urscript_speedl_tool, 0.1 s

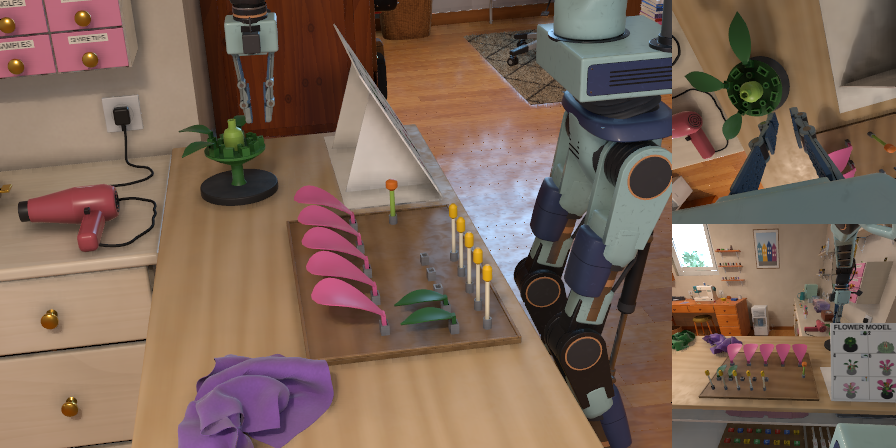R -188 561 1732, -3 100 4, 100 2 6, 24. Base. Camera 1527, -3 42 90, 100 7 0

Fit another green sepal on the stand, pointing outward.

speedl(in_tool([-0.246, 0.110, 0.025, 0.04, -0.01, -0.78]), a=5)
rq_move(211)
set_base([0.000, 0.000, 0.00])
